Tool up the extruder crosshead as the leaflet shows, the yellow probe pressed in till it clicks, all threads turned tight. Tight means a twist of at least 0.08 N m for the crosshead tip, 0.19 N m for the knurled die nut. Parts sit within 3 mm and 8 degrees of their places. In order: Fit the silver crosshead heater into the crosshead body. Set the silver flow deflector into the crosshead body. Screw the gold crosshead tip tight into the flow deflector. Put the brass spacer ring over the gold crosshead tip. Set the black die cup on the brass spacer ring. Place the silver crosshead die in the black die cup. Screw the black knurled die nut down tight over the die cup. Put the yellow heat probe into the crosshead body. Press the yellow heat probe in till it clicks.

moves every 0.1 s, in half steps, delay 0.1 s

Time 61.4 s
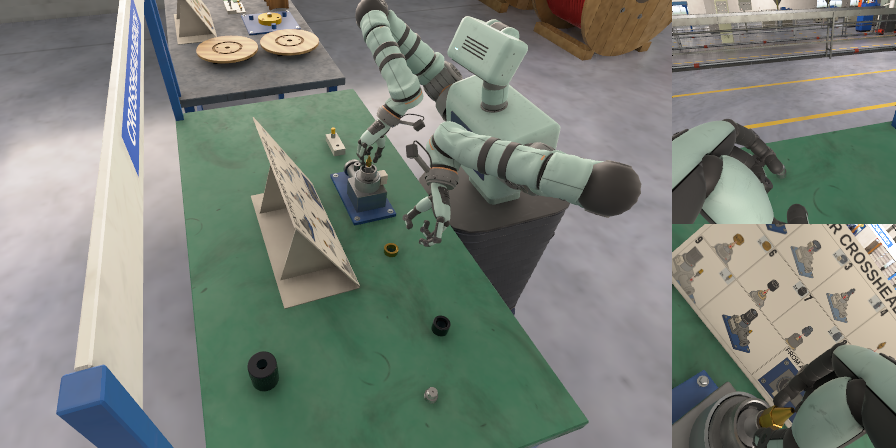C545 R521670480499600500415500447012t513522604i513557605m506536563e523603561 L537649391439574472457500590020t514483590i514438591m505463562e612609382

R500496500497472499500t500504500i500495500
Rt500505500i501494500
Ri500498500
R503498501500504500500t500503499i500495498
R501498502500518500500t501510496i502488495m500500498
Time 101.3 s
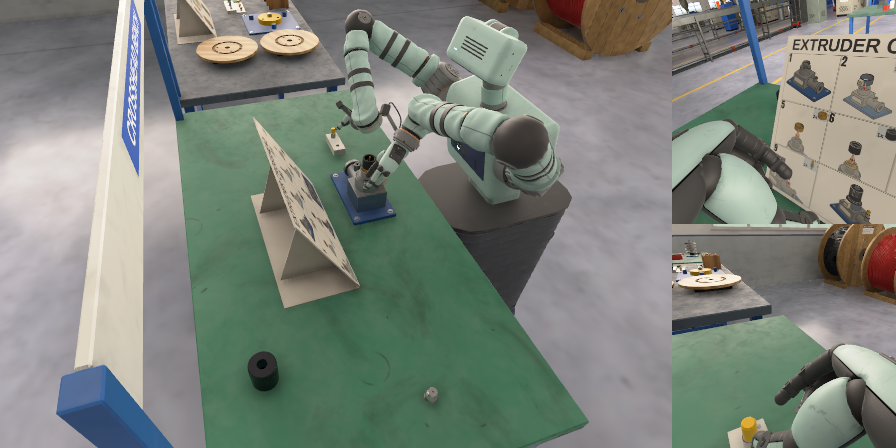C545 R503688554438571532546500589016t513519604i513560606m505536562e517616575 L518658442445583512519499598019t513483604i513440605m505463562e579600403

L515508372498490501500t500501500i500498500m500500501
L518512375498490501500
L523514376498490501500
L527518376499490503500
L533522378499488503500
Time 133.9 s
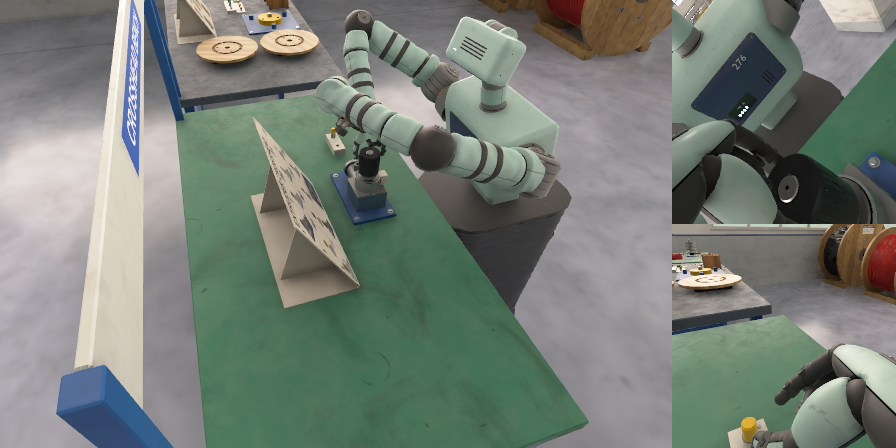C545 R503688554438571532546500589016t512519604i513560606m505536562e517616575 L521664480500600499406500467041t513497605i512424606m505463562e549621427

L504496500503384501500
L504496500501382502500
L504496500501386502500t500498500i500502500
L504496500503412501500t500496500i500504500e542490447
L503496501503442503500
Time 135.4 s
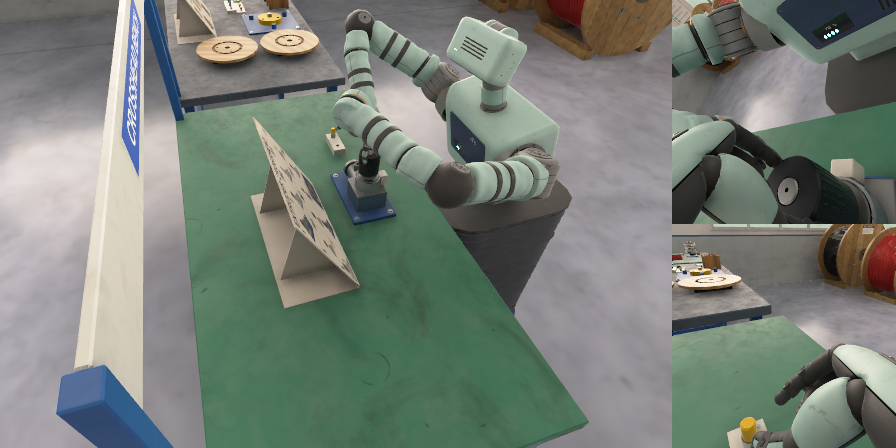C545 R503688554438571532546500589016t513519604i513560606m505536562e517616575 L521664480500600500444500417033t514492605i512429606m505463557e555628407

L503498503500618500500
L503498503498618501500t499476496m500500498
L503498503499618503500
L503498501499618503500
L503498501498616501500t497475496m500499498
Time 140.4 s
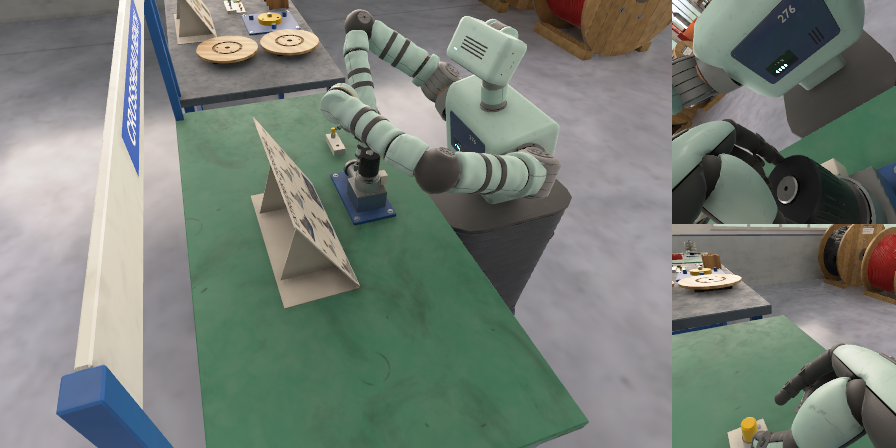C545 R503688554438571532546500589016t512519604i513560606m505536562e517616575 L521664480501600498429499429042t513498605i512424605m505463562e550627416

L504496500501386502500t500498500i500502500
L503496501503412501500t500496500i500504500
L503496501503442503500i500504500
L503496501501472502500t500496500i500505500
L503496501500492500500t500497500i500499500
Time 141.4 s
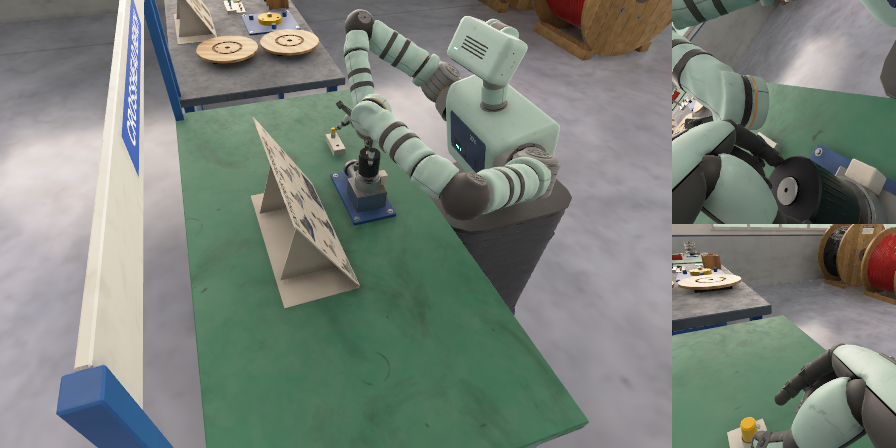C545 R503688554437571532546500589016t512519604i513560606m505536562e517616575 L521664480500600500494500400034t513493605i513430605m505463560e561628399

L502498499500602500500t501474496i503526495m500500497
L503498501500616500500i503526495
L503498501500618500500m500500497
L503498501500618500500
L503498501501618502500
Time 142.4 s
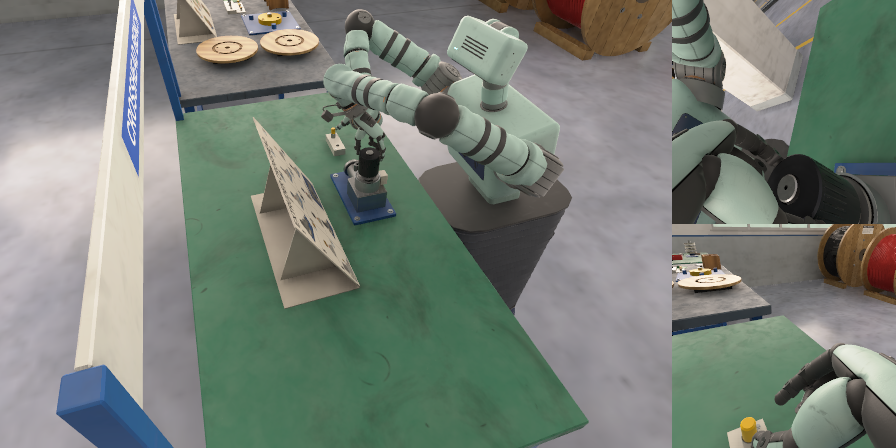C545 R503688554438571533546500589016t512519604i513560606m505536562e517616575 L521664480500600501416500555033t515492605i513429605m505463554e552611442

L502498499499620503500
L503498501499618503500
L503496501499618503500
L503496501501620502500
L503498501501620502500e518490429
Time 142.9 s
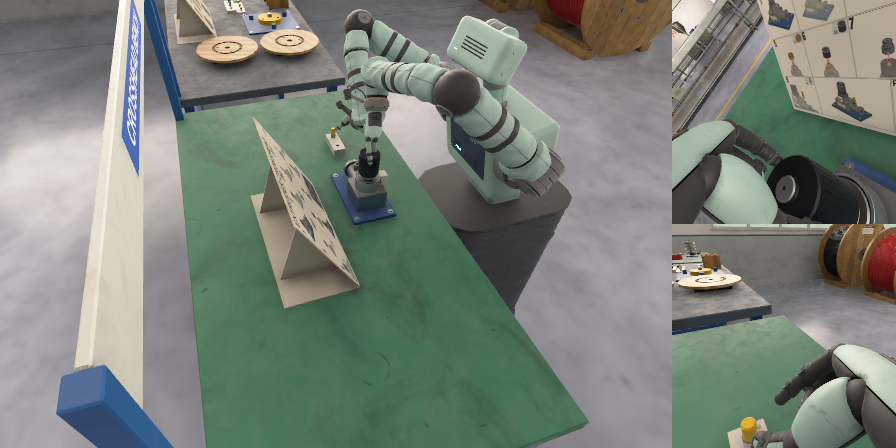C545 R503688554438571532546500589016t512519604i513560606m505536562e517616575 L521664480501600500513500599033t513491605i513429605m505462553e560599445

L504498500501618502500
L504498499502618499500
L504496500502618499500
L504498500503618501500
L504498500503618501500
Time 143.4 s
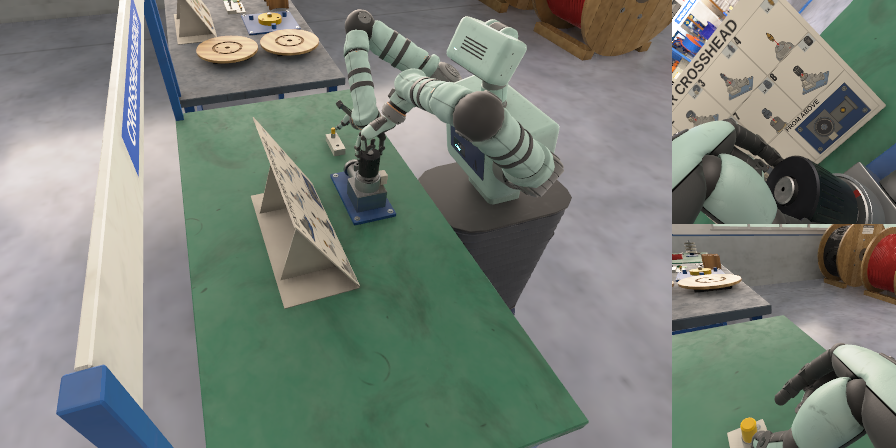C545 R503688554438571532546500589016t512519604i513560606m505536562e517616575 L521664480501600500595500531033t512491605i512429605m505462553e565599422

L504496499502612499500
L502496499500586500500t503476496
L503496501503554501500
L503496501503526501500
hold
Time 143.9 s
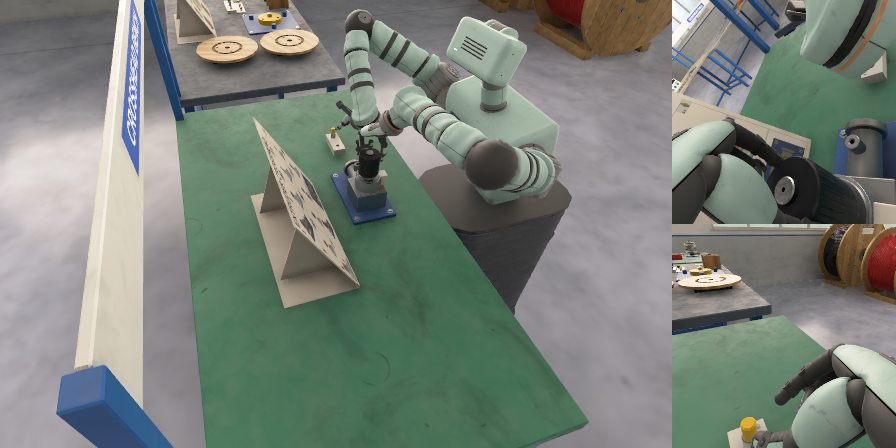C545 R503688554438571532546500589016t512519604i513560606m505536562e517616575 L521664480500600500589500455033t513492605i512429605m505462553e569611401

hold
hold
hold
L503496501500506500500t500487499i501514499
L503496501500510500500t499500500i500501500
L503496501500508500500t500501500i500499500
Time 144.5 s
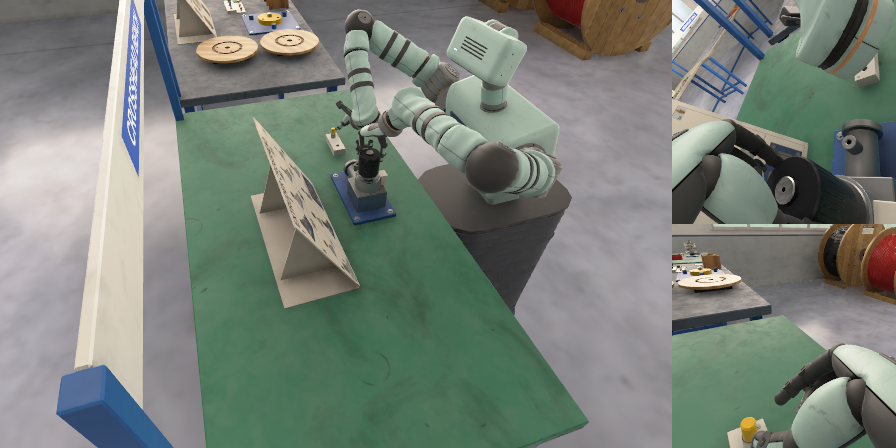C545 R503688554438571532546500589016t512519604i513560606m505536562e517616575 L521664480500600500587500451034t513492605i512429605m505462553e569612400

L503498501500500500500t500501500i500498500
L503498501500480500500t500501500i500498500
L504498500500456500500t500502500i500498500
L503498501499424498500t500503500i500497500
L503498501499398498500
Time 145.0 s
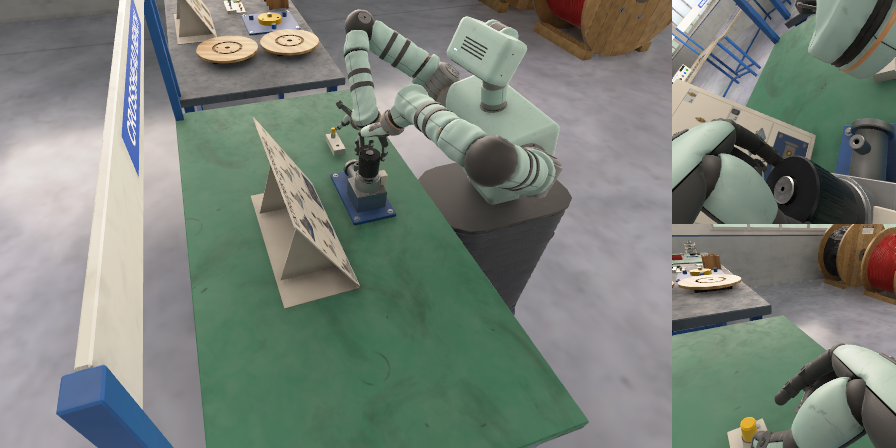C545 R503687554438571533546500589016t512519604i513560606m505536562e517616575 L521665480501600500596499472039t513496605i512425605m505462553e569610402

L503496501498386501500
L500496500498382501500m500501504
L502496499498382501500i501500500m500502506
L502498499496382501500m500501506
L502498499498382501500m500500505
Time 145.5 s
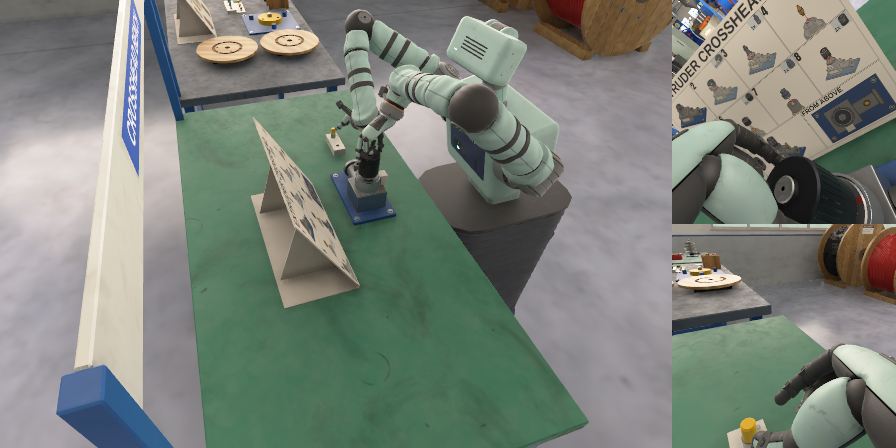C545 R503688554438571532546500589016t512519604i513560606m505536562e517616575 L521664480501600501570499572041t513498605i512424605m505464558e564598428

L504496500498382501500
L504498499498384501500m500500502
L504498499500384500500
L504498499500384500500m500500501
L503498497500384500500e467542504
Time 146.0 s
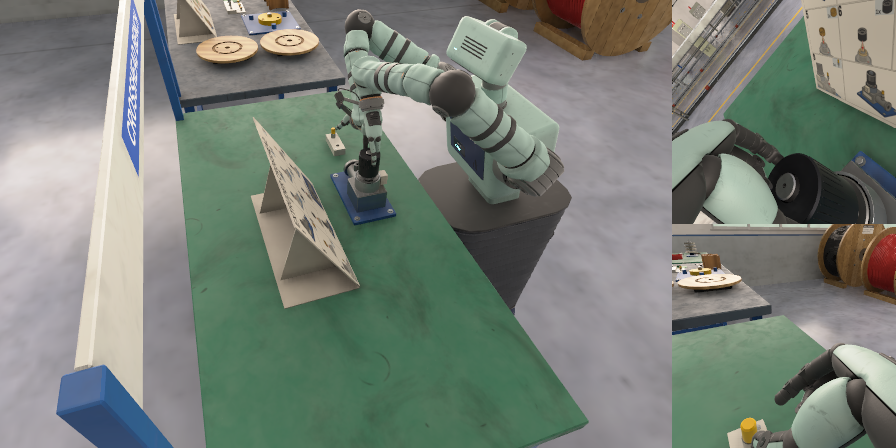C545 R503688554438571532546500589016t512519604i513560606m505536562e517616575 L521664481500600500465500594041t513498605i513424605m505464562e558601447

L504498499500386500500
L502498499500386500500
L503498497500384500500e464568428
L503498497500384500500
L503500497500384500500
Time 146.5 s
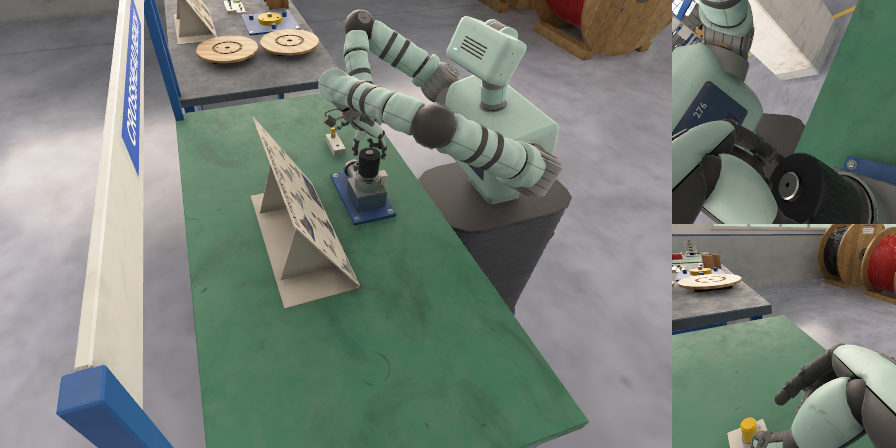C545 R503688554438571532546500589016t512519604i513560606m505536562e517616575 L521664481500600499400500510041t513498605i513424605m505464562e550615438

L505498496500384500500
L506496498503384501500
L504496500503382501500
L504498500501382502500
L503496501501388502500t500499500i500503500
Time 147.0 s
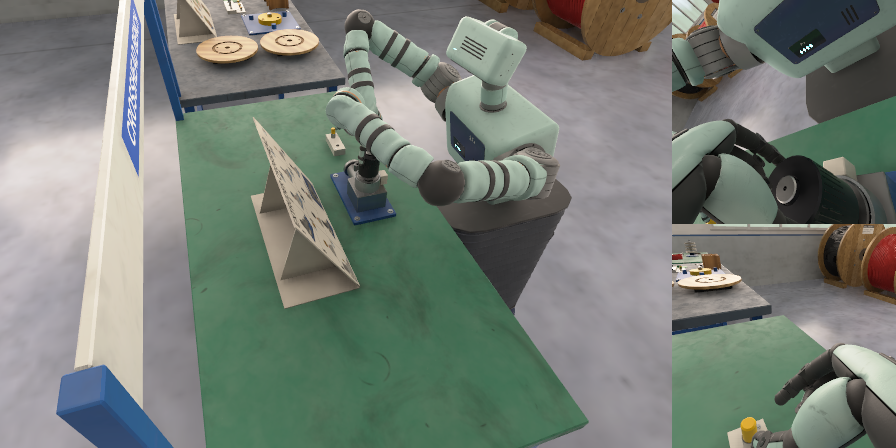C545 R503688554438571532546500589016t512519604i513560606m505536562e517616575 L521665480501600499447499415041t513498605i513424605m505464562e552630411

L503494501503412503500t500496500i500505500
L503496503503442503500i500505500
L503496503503472501500i500505500
Lt499500500i500499500
L502498499501498502500t500492500i500508500m500500499
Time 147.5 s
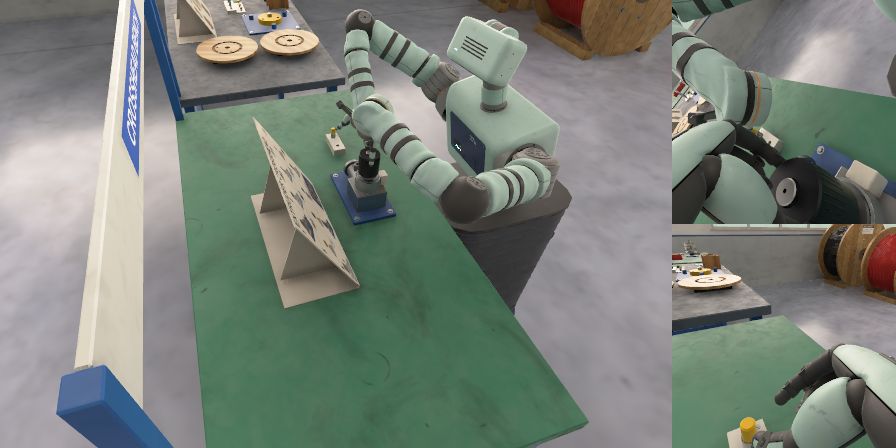C545 R503688554438571532546500589016t512519604i513560606m505536562e517616575 L521664480501600500504500400036t513495605i513429605m505464562e561630398

L502498499501502502500t501482499i501518498m500500497
L503498501500518500500t502475497i502526496
L503498501498540501500m500500497
L502498499498572501500t501475496i503526495m500500497
L502498499500602500500
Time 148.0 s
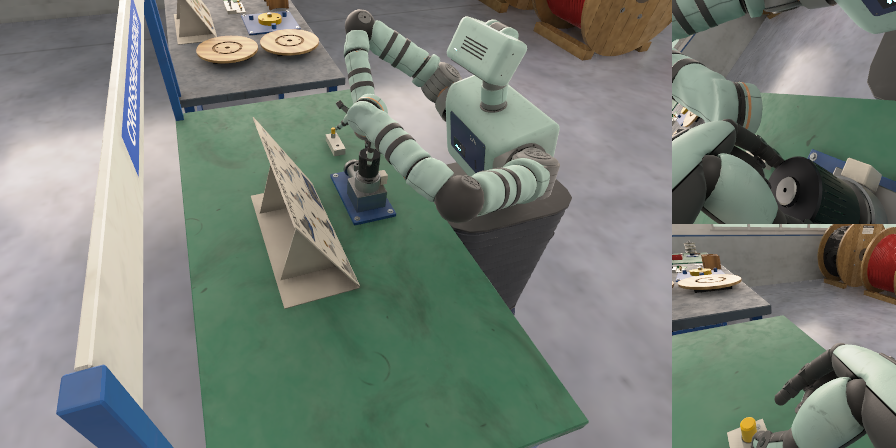C545 R503688554438571532546500589016t512519604i513560606m505536562e517616575 L521664480500600500482500402033t513493605i513430605m505463559e559631400

L503498501500616500500m500500497
L503498501501618502500
L503498501501618502500
L503498501498618501500t500476496m500500498
L503498501498616501500
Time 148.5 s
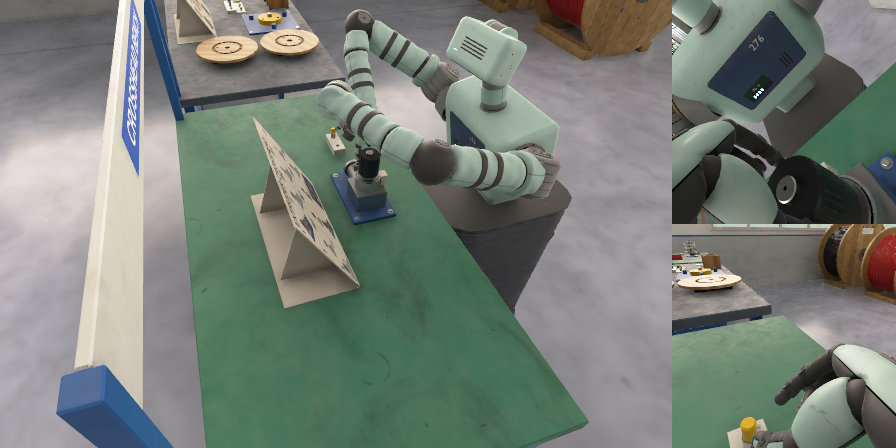C545 R503688554438571532546500589016t512519604i513560606m505536562e517616575 L521665480500600501404501471033t514492605i514430606m505463555e549626422

L503498501499616503500
L503498501499618503500m500499499
L502498499499620503500
L502498499499620503500
L502498499499620503500
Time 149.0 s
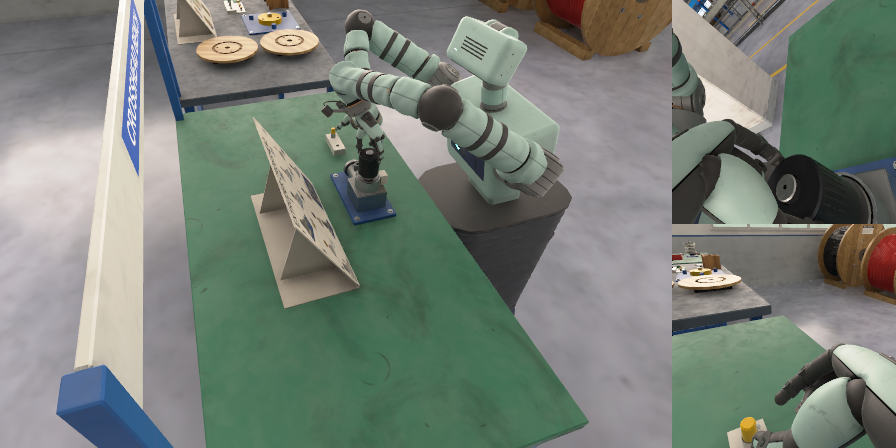C545 R503688554438571532546500589016t512519604i513560606m505536562e517616575 L521665480501600501431500572033t514492605i514430606m505463553e553609445

L502498499499618503500
L502498499501618502500
L503496501501620502500
L503498501501620502500e518488431
L503498501503620501500
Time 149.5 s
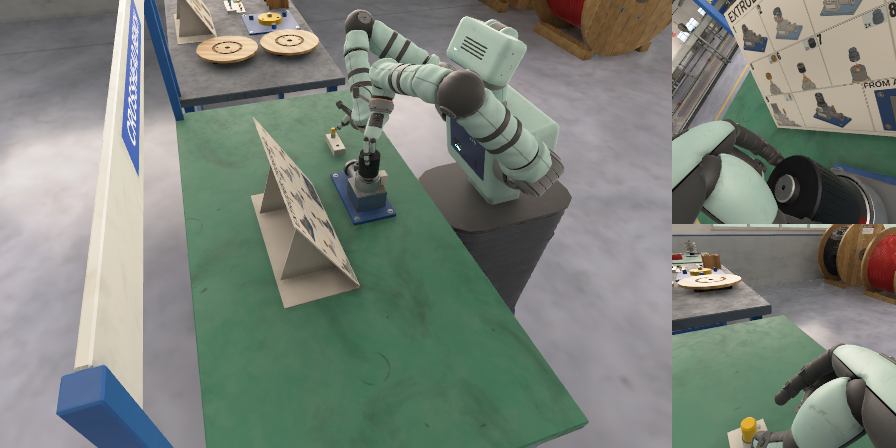C545 R503688554438571532546500589016t512519604i513560606m505536562e517616575 L521665480500600499534500594033t513492605i514429606m505462553e561598442

L503498501502620499500
L503498501502618499500
L504498500502616499500
L504498500502616499500
L504496500502612499500
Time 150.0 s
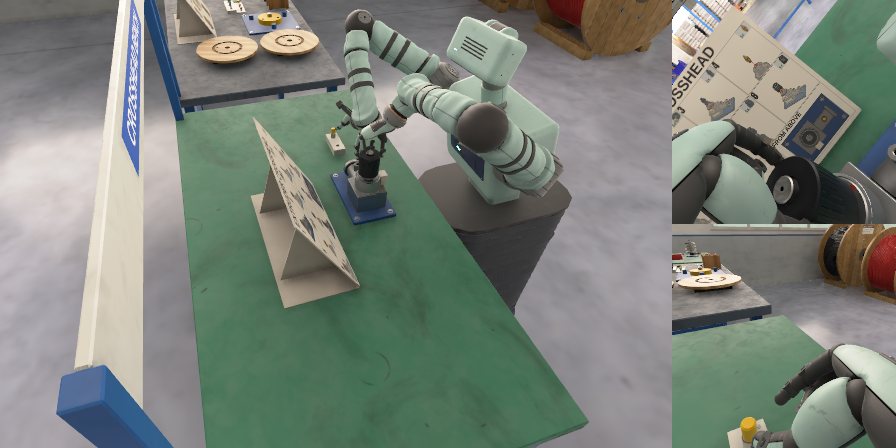C545 R503688554438571532546500589016t512519604i513560606m505536562e517616575 L521665480500600499600500509033t512492605i513429606m505462553e566602416

L504496500503586501500
L503496501503554501500
L503496501502526499500
hold
hold
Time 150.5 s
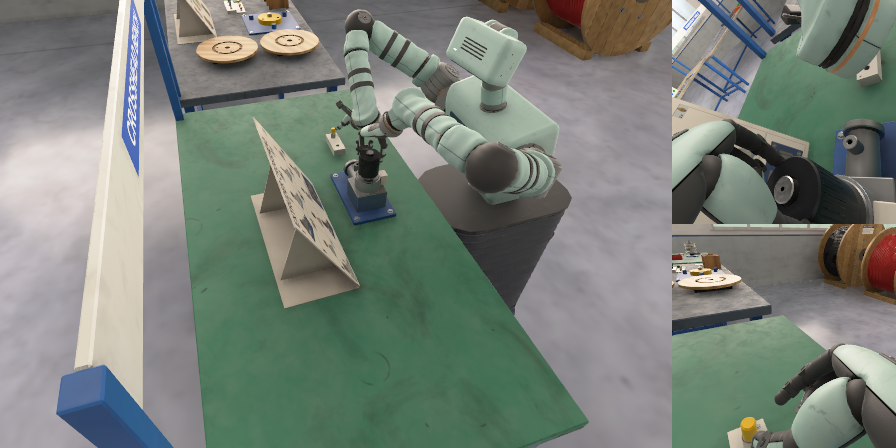C545 R503687554438571532546500589016t512519604i513560606m505536562e517616575 L521665480499600500588501453033t512492605i514430606m505462553e569612400

L503496501499504498500t502482498i501521497
L503496501499510498500t500494500i500507500
Lt500501500i500499500
L504498500500500500500
L504498500500490500500t500501500i501498500
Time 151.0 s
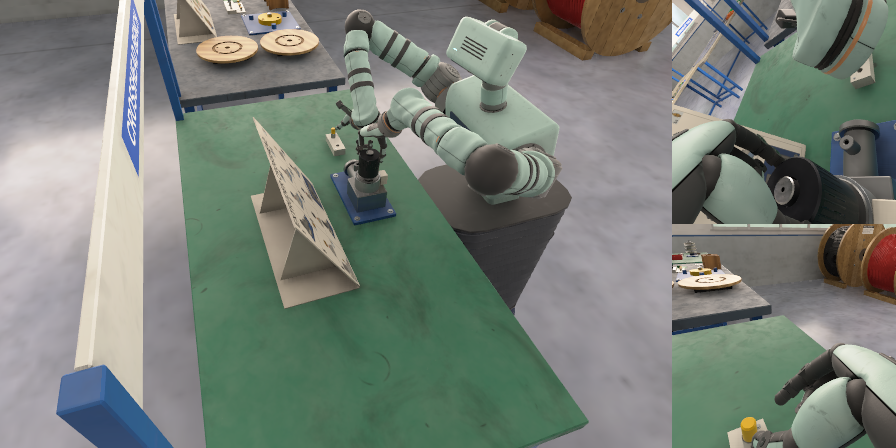C545 R503688554438571532546500589016t512519604i513560606m505536562e517616575 L521665480500600500586500450036t512494605i513428606m505462553e569613400

L503498501500472500500t500502500i501498500
L503498501500436500500t500505500i500496500m500500501
L502498499497402499500t500504500m500501505
L501496502498386501500t500502500m500501506
L501496502498382501500i499500500m500501506
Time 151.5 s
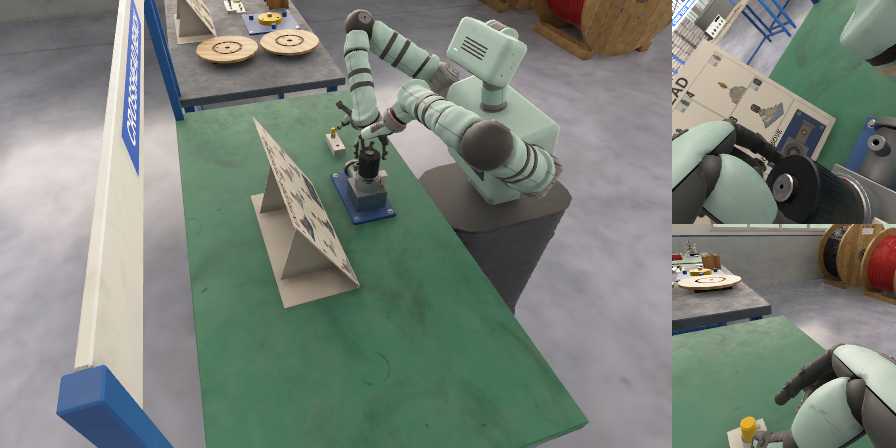C545 R503687554438571533546500589016t512519604i513560606m505536562e517616575 L521665480501600500600499504042t512498605i513423606m505463556e567606409

L502496499498382501500t501499500m500500504
L502496499498382501500m500500503
L504498499498382501500
L504498499498382501500
L503496501498382501500
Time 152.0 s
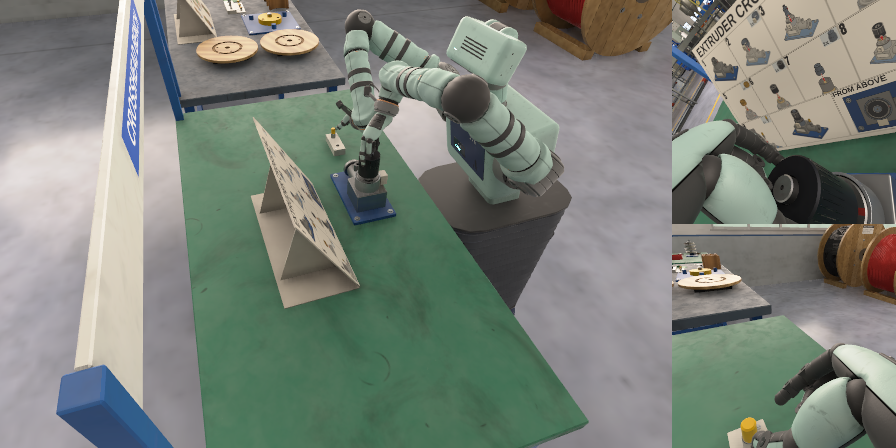C545 R503688554438571532546500589016t512519604i513560606m505536562e517616575 L521665480500600501539499592041t513498605i513424606m505464562e562598436

L503498501498384501500
L504498499500384500500
L503498497500386500500e467542508
L503498497500386500500
L504498499500386500500
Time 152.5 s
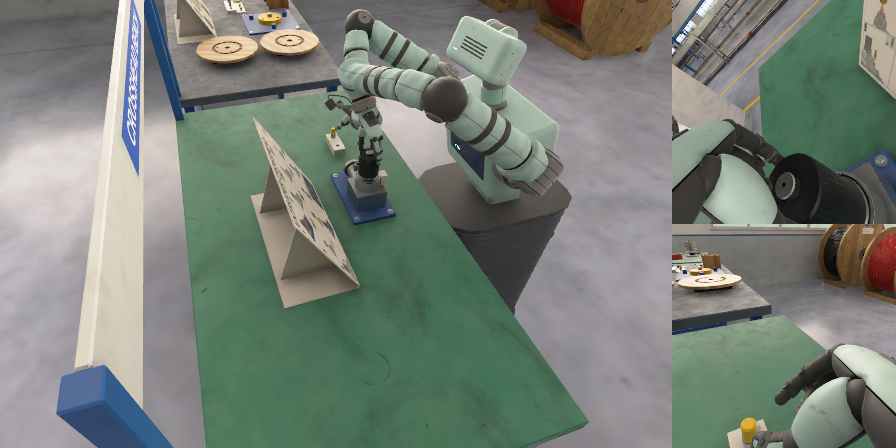C545 R503688554437571532546500589016t512519604i513560606m505536562e517616575 L521665481500600500434500575041t513498605i513424606m505464562e555605447

L504498499500384500500
L503498497500384500500
L503500497500384500500
L505500496500384500500
L506496498500384500500
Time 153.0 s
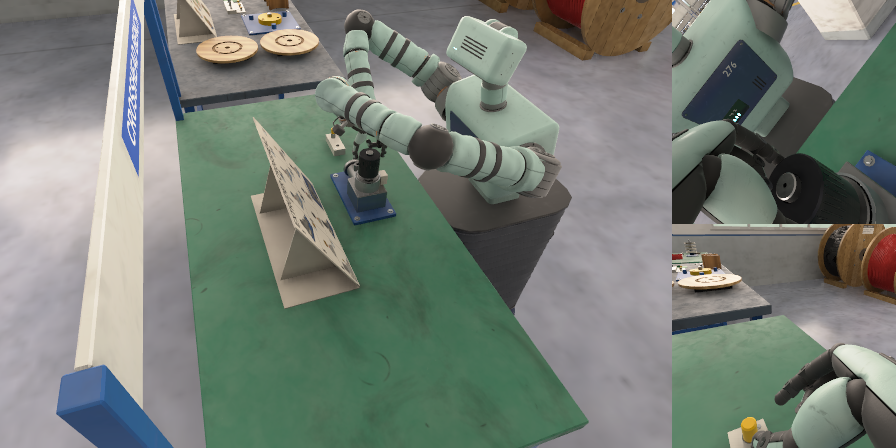C545 R503688554438571532546500589016t512519604i513560606m505536562e517616575 L521665480500600499403500475041t513498605i513424606m505464562e548622429

L504496500503382501500
L503496501503382501500
L504496499503388501500t500499500i500502500e540524420
L504496500503422501500t500496500i500504500
L503496503501458502500
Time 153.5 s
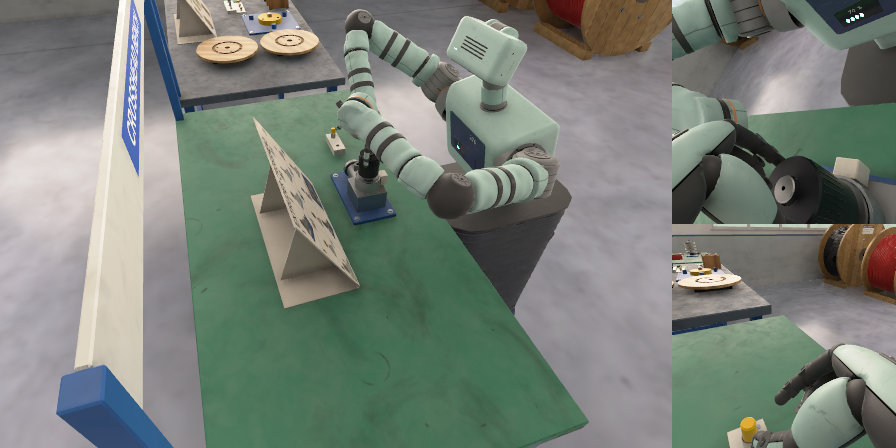C545 R503688554438571532546500589016t512519604i513560606m505536562e517616575 L521665480501600499475500403040t513497605i513425606m505464562e556632404

L501496502501482502500t500496500i500504500
Lt500497500i500504500
L503498501t500502500i500504500
L503498501501506502500t500493500i501507500
L503498501501532502500t500482499i501516499m500500498
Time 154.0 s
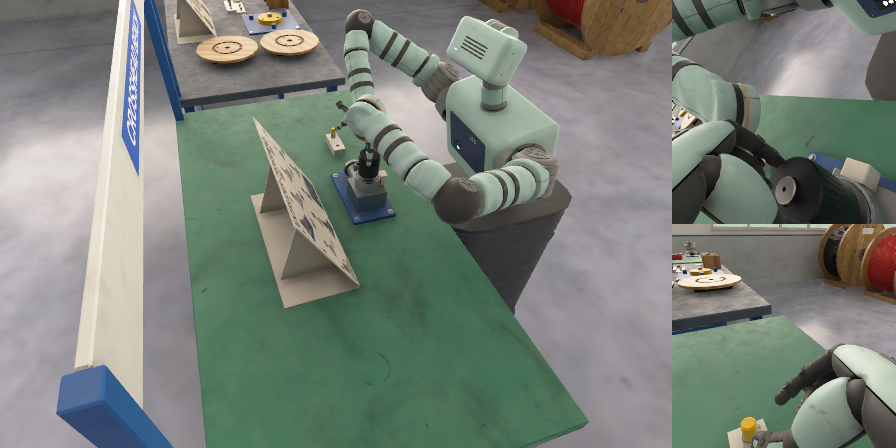C545 R503688554438571532546500589016t512519604i513560606m505536562e517616575 L521665480500600500487500401036t513495605i513429605m505464562e558633400

L504498499500564500500t501474496i502523496m500500497
L502498499498592501500i502523496
L503498501498610501500t501474496i503526495m500500497
L503498503500616500500t501476496
L503498501500618500500m500500497
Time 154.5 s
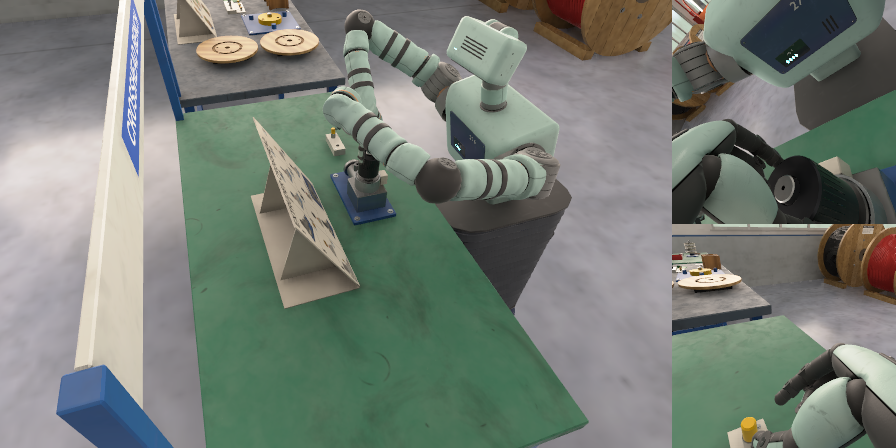C545 R503688554438571532546500589016t512519604i513560606m505536562e517616575 L521665480500600500422500438033t514492605i513430605m505464558e551630413

L503498501501618502500
L503498501501618502500
L504498500499618503500t499475496m500500498
L503498501499618503500
L503498501498618501500
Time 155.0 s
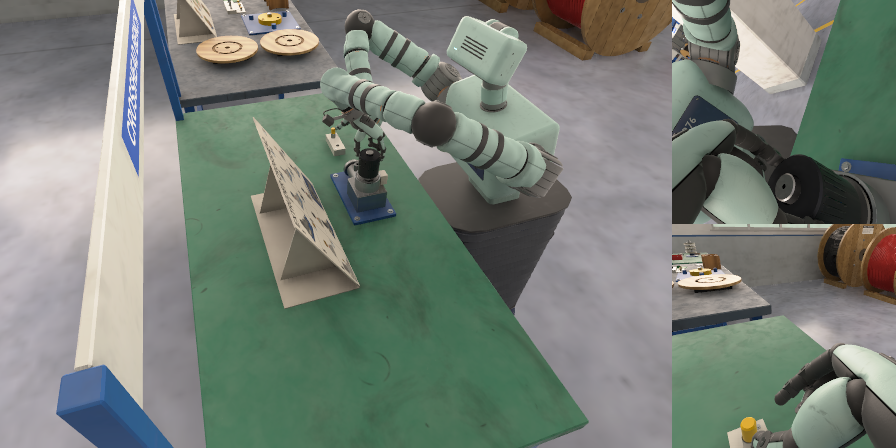C545 R503688554438571533546500589016t512519604i513560606m505536562e517616575 L521665480500600501410500543033t515492605i513429605m505464555e550614439

L502498499499618503500i502526495m500499498
L502498499499618503500
L502498499499620503500
L502498499501620502500
L503496501501618502500e520482441
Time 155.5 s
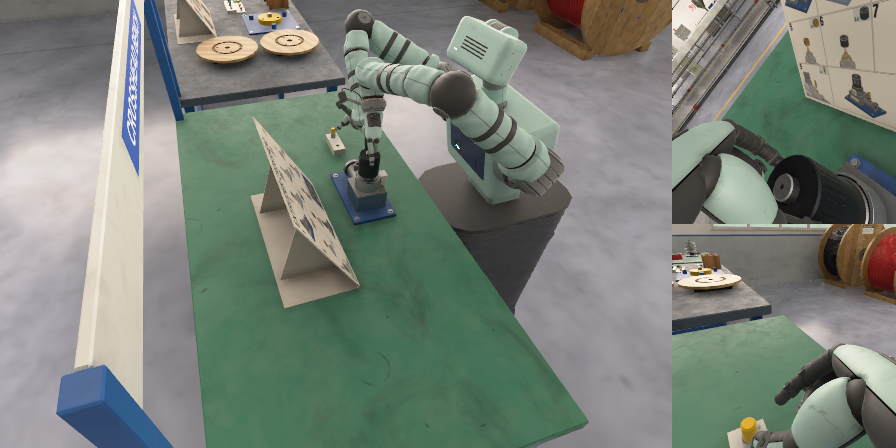C545 R503688554438571532546500589016t512519604i513560606m505536562e517616575 L521665480501600500499500600033t513491605i513429605m505463553e558601446

L503498501501618502500
L502498499502618499500
L504496500502618499500
L504498500503616501500
L503498501503602501500
